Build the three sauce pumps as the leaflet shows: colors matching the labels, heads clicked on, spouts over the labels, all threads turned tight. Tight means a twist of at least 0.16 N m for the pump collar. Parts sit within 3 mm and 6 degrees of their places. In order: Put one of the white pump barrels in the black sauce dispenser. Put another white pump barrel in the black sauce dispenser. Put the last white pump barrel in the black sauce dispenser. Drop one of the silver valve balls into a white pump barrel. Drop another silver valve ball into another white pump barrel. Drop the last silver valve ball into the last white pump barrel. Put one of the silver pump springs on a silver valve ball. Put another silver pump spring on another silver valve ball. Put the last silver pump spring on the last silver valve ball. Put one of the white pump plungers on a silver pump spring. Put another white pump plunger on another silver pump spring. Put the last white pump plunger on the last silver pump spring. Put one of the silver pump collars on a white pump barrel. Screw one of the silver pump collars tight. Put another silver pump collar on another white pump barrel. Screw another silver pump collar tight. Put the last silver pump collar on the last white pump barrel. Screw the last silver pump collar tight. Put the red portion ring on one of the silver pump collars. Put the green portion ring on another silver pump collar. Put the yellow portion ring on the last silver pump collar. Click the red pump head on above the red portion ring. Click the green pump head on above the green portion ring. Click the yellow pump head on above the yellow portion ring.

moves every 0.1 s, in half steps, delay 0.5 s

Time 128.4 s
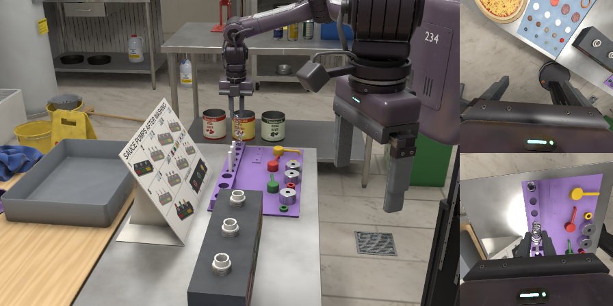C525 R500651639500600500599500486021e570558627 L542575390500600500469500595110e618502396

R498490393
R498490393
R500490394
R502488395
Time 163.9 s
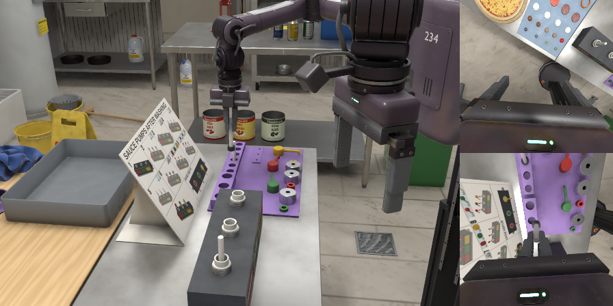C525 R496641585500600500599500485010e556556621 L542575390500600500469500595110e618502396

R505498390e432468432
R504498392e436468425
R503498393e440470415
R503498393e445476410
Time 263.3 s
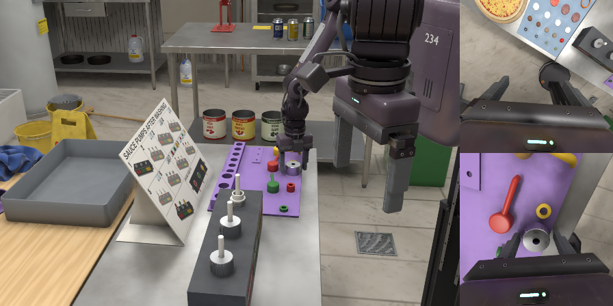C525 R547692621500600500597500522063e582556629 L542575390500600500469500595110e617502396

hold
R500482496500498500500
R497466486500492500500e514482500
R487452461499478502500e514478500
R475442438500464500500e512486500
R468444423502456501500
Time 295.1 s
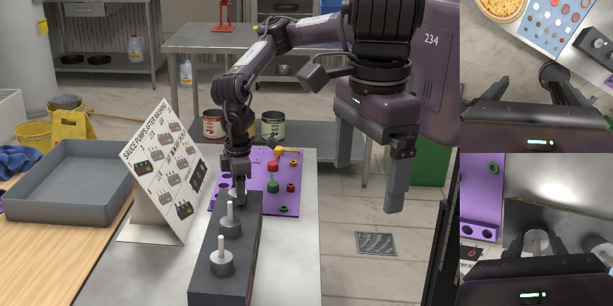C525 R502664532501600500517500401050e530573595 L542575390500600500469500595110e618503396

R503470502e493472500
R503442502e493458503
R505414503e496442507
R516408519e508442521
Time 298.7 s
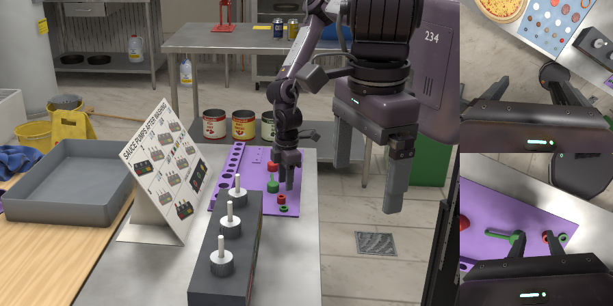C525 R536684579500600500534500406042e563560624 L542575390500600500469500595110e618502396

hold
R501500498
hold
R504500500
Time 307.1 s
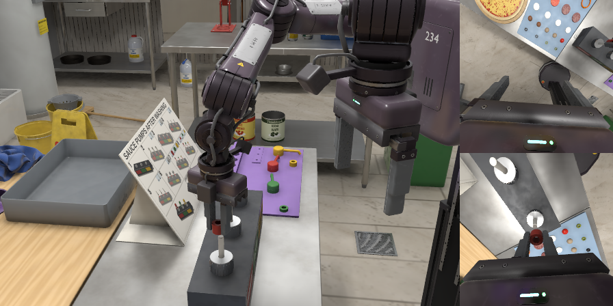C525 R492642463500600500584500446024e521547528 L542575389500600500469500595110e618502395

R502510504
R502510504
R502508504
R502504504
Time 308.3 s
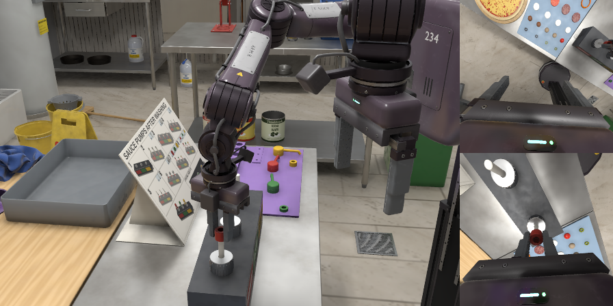C525 R493649465500600500584500446024e520551529 L542575389500600500469500595110e618502395

R502510504
hold
hold
hold
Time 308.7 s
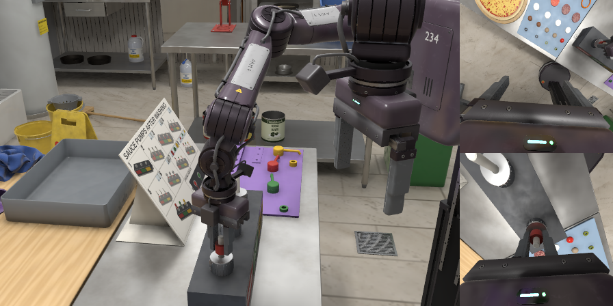C525 R493657464500600500584500446024e521556527 L542575389500600500469500595110e618502395

hold
hold
hold
hold
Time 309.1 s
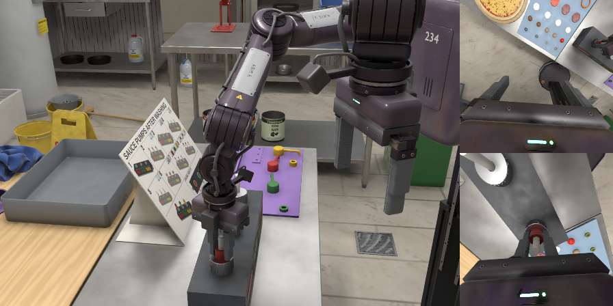C525 R493659464500600500584500446038e521557526 L542575389500600500469500595110e618502395

hold
R501496506
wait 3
R503482502499500502504
R504460505
R509436520
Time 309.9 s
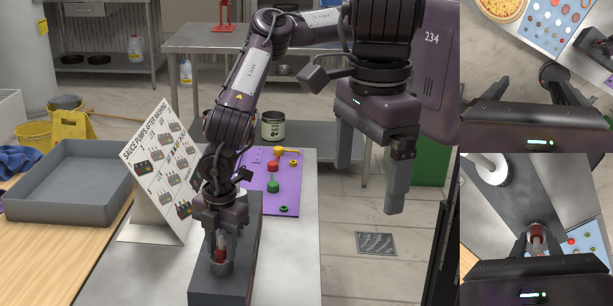C525 R493659465500600500584500446038e521556526 L542575389500600500469500595110e618502395

R516422538
R526432564
R537454584e488460584
R541476596
R542494599
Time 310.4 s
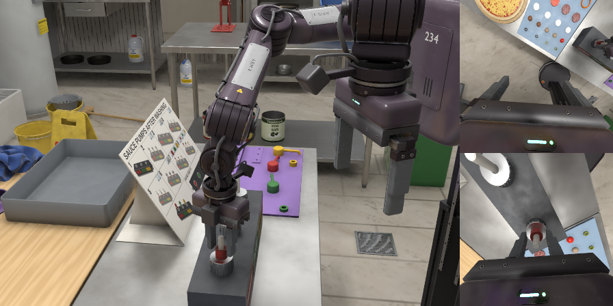C525 R494651466499600500584501446042e520551530 L542575389500600500469500595110e618502395

R543508597
R543514597501500498500
R543518597
R543522597e518506584
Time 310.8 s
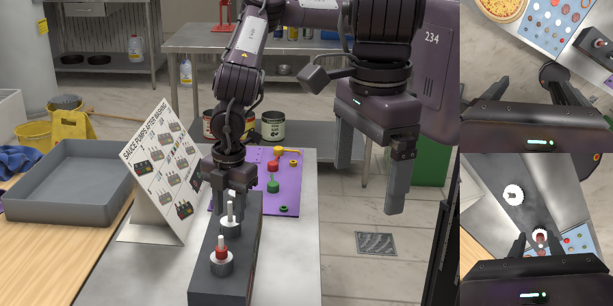C525 R499640480499600500584501446042e517543550 L542575390500600500469500595110e618502395

R543526597e524508583
R541528596e529514582
R540532595e535518580
R539532593e543522583
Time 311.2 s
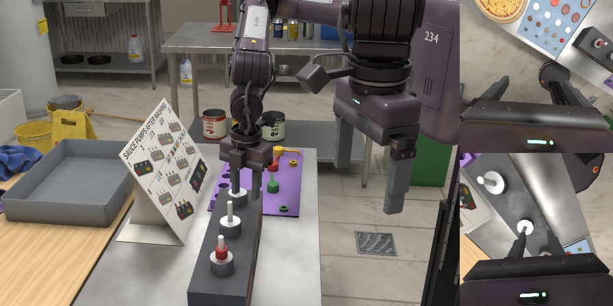C525 R508642501499600500584501446042e518544571 L542575389500600500469500595110e618502395

R540536591e552538587
R541540589e558542581
R539546588e566542576
R537552584e572540570
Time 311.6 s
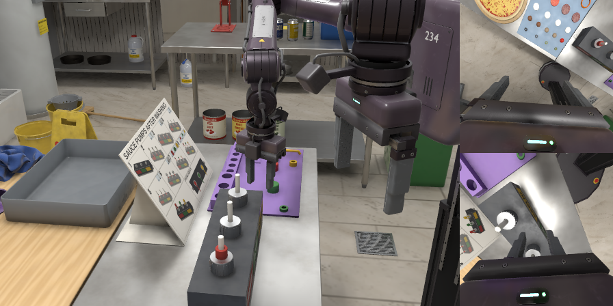C525 R517648522499600500584500446042e525546590 L542575390500600500469500595110e618502395

R535560580e569534555
R530566573e557522540
R525578558e534522521
R519582542
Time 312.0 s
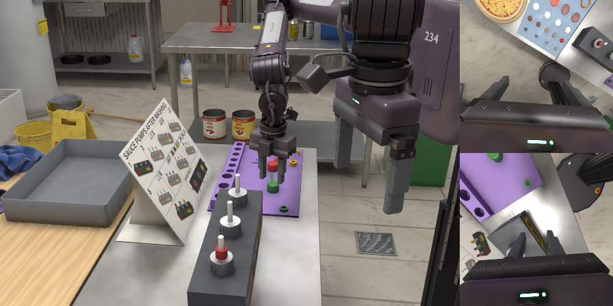C525 R526657542500600500584500446042e539555609 L542575390500600500469500595110e618502395

R511566523
R505544510
R503522502
R503506499
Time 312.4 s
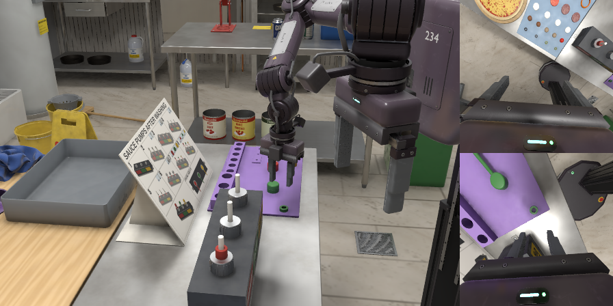C525 R533671559500600500584500446042e552561618 L542575390500600500469500595110e618502395

hold
hold
hold
hold
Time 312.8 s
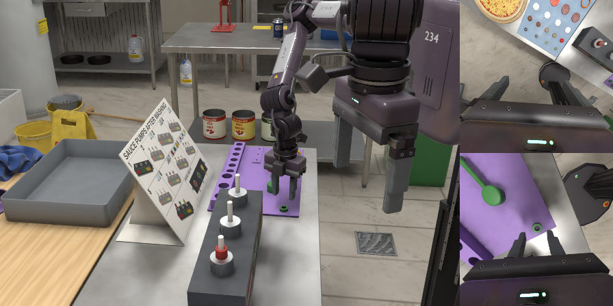C525 R535684563500600500584500446042e550564617 L542575390500600500469500595110e618502395

R501498498
R500498496
hold
hold
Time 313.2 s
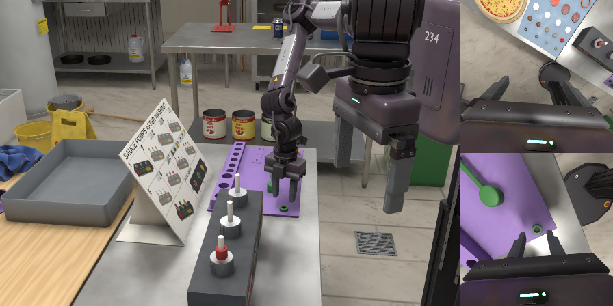C525 R535685563500600500584500446042e550564617 L542575390500600500469500595110e618502395

hold
R503508499
R503518499
R503528499
R503536499
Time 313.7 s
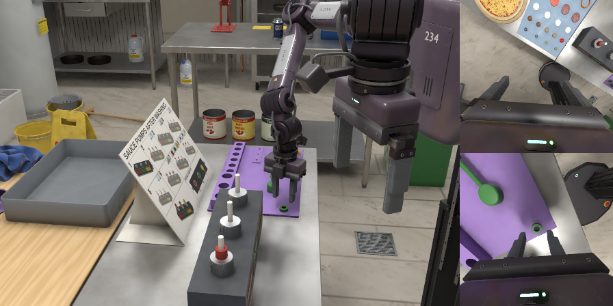C525 R534684563500600500584500446042e550564617 L542575390500600500469500595110e618502395

R503532499
R502522501
hold
hold
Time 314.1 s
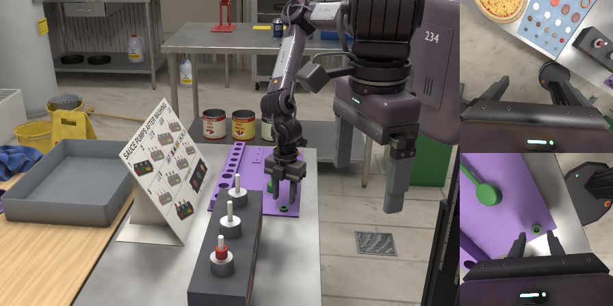C525 R535688563500600500584500446042e548566615 L542575390500600500469500595110e618502395

R503498499
R503500499500500500478
hold
hold
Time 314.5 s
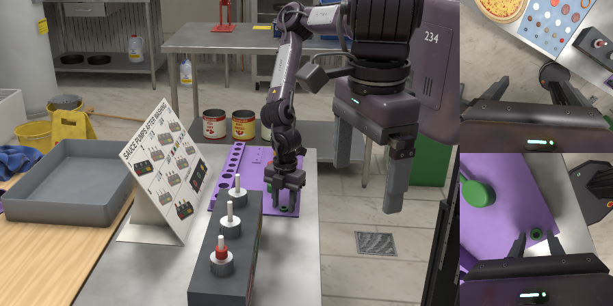C525 R534694563500600500584500446042e545568613 L542575390500600500469500595110e618502395

hold
hold
hold
hold
hold
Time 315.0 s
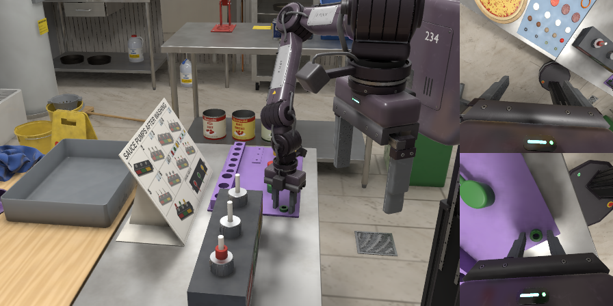C525 R535694563500600500584500446042e545568613 L542575390500600500469500595110e618502395

R502498501500500500493
hold
R500498500500500500504
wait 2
R503500499
hold
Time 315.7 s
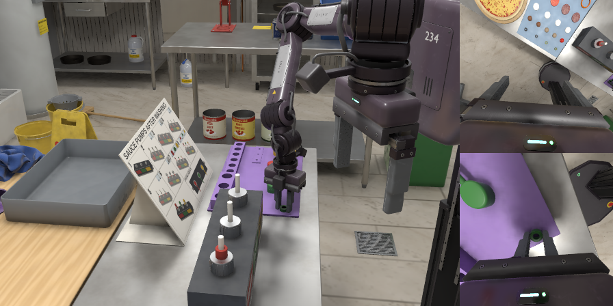C525 R535694563500600500584500446025e545568613 L542575390500600500469500595110e618502395

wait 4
R503498502
hold
hold
hold
R501480498
R499458497
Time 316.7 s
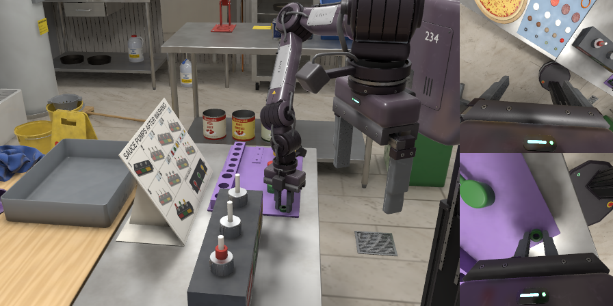C525 R535694563500600500584500446025e545568613 L542575390500600500469500595110e618502395

R498432492
R493410484
R485402472
R478404460
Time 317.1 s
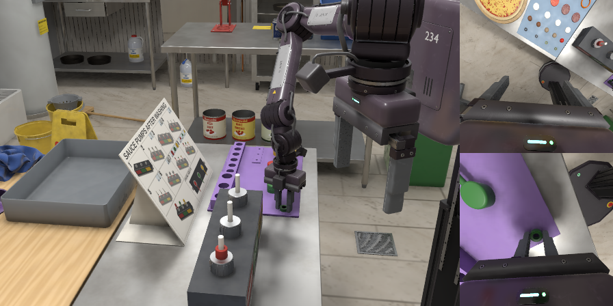C525 R535691563500600500584500446025e546567614 L542575390500600500469500595110e618502395

R470412446
R463422435
R458434424
R454446419e425484435
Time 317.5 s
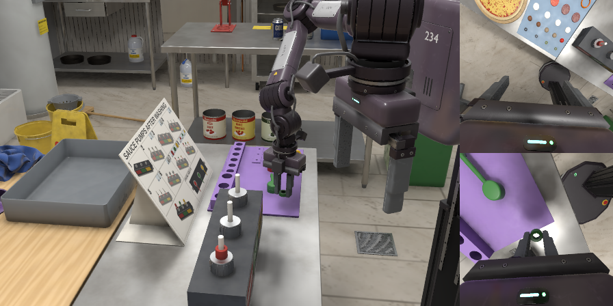C525 R532672558500600500584500446025e551562618 L543575390500600500469500595110e618502395

R452456414e424480422
R452464411e430480416
R452470411e439478413
R448472409e445470410
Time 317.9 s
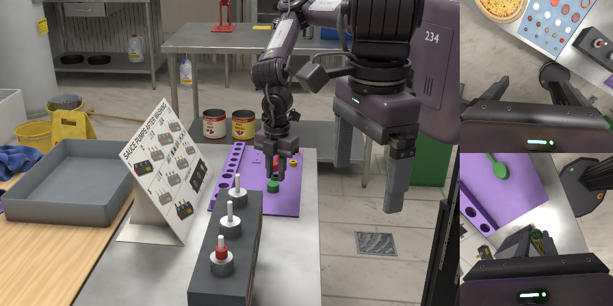C525 R525657545500600500584500446025e542560611 L542575390500600500469500595110e618502395

R447476411e453464400
R449476412e463460397
R451474413e472462400
R453474417e480478410
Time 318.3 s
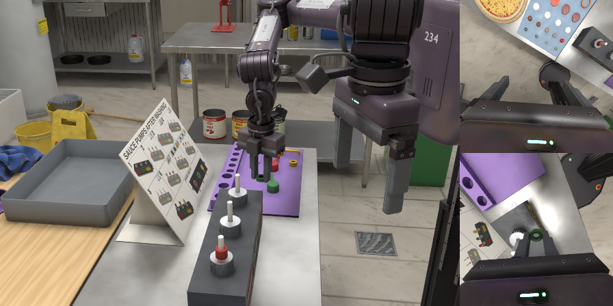C525 R513649526500600500584500446025e527555594 L542575390500600500469500595110e618502395

R464482437e488492432
R478488460
R489492484
hold
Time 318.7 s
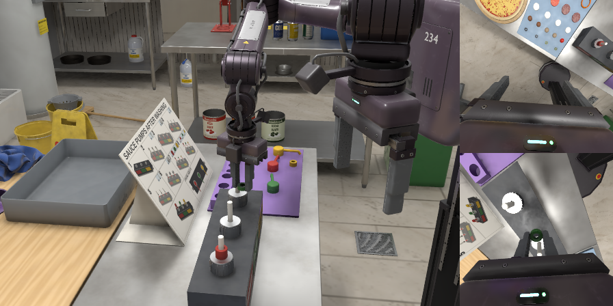C525 R501644506500600500584500446025e518546572 L542575389500600500469500595110e618502395

hold
hold
R502500501
hold
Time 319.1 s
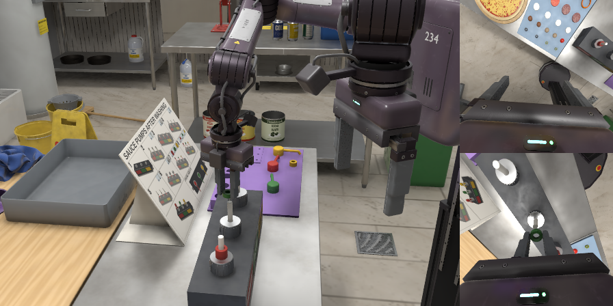C525 R495641495500600500584500446025e517545562 L542575389500600500469500595110e618502395

R504502505
R507510511
R508512514
R507510511
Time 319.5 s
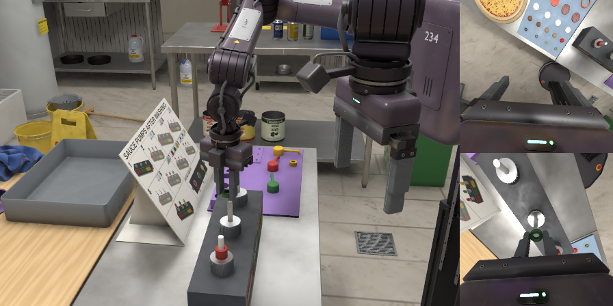C525 R495641496500600500584500446025e517545562 L542575390500600500469500595110e618502395

R506510509
R504512505
R501512503
R501512503
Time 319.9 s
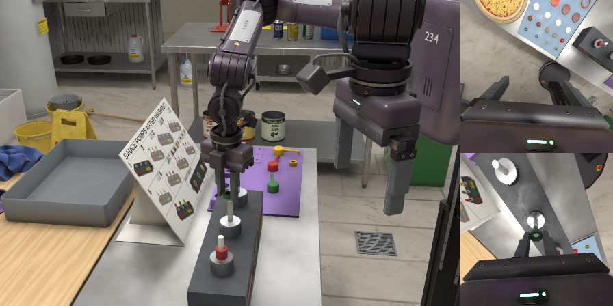C525 R496643497500600500584500446025e517546563 L542575389500600500469500595110e618502395

R501510503
R502510501
R503506502
R502502504
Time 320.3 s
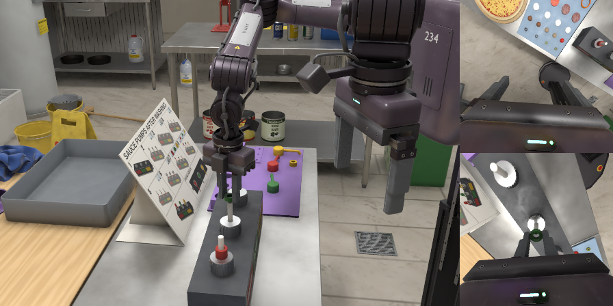C525 R497645498500600500584500446025e517547563 L542575389500600500469500595110e618502395

hold
hold
hold
hold
